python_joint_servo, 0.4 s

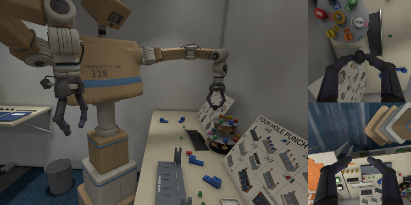R joints 125 35 -117 118 -71 22 45, 347 -253 1097, 0 0 -100, -57 82 0, 38, tips 0 -27 146, 0 27 147. L joints 110 68 -118 76 -83 9 137, 354 563 1017, 0 0 -100, -76 -64 0, 25, tips 0 21 146, 0 -21 146. Torso joints 598. Base. Camera 830 -371 1291, -72 64 -26, 66 75 1
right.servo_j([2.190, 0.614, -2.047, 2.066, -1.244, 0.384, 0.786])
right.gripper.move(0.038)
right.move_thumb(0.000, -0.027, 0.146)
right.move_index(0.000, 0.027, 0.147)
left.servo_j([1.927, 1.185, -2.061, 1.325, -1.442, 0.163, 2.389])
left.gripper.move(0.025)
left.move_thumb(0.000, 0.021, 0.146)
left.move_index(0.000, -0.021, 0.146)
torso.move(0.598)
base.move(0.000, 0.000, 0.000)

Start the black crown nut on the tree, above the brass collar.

right.servo_j([2.190, 0.613, -2.046, 2.069, -1.243, 0.384, 0.790])
left.servo_j([1.902, 0.793, -2.202, 0.912, -1.390, 0.415, 2.434])
left.gripper.move(0.010)
left.move_thumb(0.000, 0.008, 0.142)
left.move_index(0.000, -0.002, 0.139)
